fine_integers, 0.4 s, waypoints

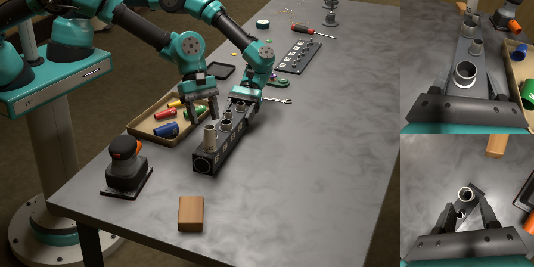R 867 -96 144, 49 -27 -83, -50 -86 -1, 49. L 836 104 39, 21 -91 -35, -97 -23 0, 60. Camera 1610 -1048 872, -52 66 -54, 79 61 -2
86659,-9555,14408,27796,-7542,8523,4892,83642,10390,3915,16606,-13179,11574,5989

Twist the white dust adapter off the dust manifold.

89309,-10937,9391,27623,-7017,8830,4892,83566,10342,3260,16679,-13231,11496,5001
